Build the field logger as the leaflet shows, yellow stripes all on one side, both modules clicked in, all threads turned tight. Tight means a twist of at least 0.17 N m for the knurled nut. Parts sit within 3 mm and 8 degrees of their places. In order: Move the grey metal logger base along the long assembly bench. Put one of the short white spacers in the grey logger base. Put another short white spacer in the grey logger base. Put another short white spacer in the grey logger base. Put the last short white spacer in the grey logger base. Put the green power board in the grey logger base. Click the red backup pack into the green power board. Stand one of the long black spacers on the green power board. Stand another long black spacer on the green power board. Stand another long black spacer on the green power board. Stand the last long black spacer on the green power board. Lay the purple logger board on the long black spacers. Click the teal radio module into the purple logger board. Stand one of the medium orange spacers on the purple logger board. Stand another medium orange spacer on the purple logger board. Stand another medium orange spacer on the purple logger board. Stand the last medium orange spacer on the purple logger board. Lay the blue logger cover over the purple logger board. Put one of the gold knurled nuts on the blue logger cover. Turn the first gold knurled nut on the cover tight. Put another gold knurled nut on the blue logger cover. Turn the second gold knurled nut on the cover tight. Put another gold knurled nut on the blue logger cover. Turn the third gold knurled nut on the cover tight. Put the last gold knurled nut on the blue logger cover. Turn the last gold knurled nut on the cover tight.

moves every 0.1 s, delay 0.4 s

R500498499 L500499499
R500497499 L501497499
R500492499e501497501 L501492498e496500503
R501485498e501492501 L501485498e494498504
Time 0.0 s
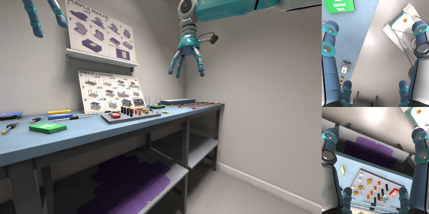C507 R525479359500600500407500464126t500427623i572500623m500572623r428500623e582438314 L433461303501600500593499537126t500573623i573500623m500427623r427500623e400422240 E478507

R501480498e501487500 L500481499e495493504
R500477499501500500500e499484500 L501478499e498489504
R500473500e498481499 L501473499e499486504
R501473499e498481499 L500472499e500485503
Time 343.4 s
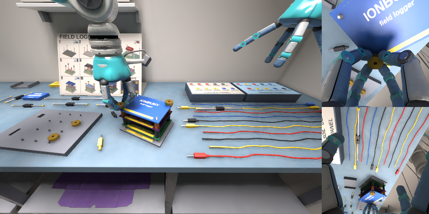C534 R575514328484599497443489418116t500435623i596500609m500565623r404500609e628461271 L472538315500600500594500465018t500516623i516500623m500484622r484500622e407460295 E500534

L501498499500556500500e500499500
L501498499500555500500
L501498499500555500500
L501498499499556500500t500490495i486500493m500514493r514500493
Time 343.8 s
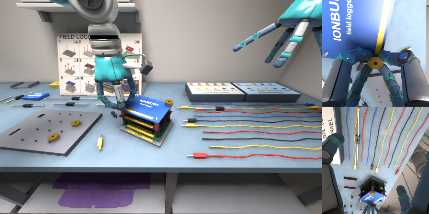C534 R575514328484599497443489418116t500435623i596500609m500565623r404500609e628461271 L472538315500600500536500407018t500516623i516500623m500484622r484500622e407461295 E500534

L501498499499556500500t500497499i495500498m500505498r505500498
L501498499500551500500t500501500i501500500m500499500r499500500
L500498499500531500500t500502500i502500500m500498500r498500500
L500498499500507500500t500503500i503500500m500496500r497500500
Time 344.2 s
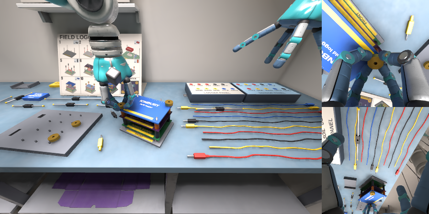C534 R575515328484599497443489418116t500435623i596500609m500565623r404500609e628462271 L472539315500600500454500411018t500516623i516500623m500484622r484500622e407462295 E500534

L500499499500479500500t500503500i504500500m500496500r497500500e501496500
L500499499501456500500
L500498499501447500500t500502499i503500500r498500500
L499498499500445500500m500498500r498500500
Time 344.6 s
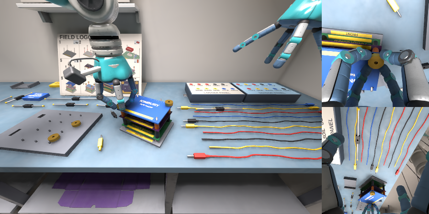C534 R575515328484599497443489418116t500435623i596500609m500565623r404500609e628462271 L472539315500600500408500460022t500518623i517500623m500483623r482500623e406462295 E500534

L499499499500445500500t500501500
L500499499500445500500i501500500m500498500
L501498499501444500500r499500500e501496500
L500498499501444500500
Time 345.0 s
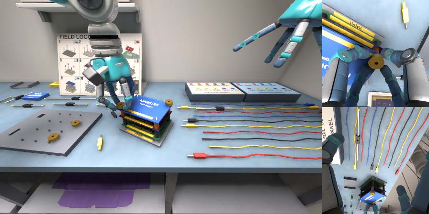C534 R575514328484599497443489418116t500435623i596500609m500565623r404500609e628461271 L472538315500600500441500419028t500521623i521500623m500480623r479500623e407461295 E500534

L500498499500445500500
L499499499500445500500
L500499499500444500500e501496500
L500499499500445500500
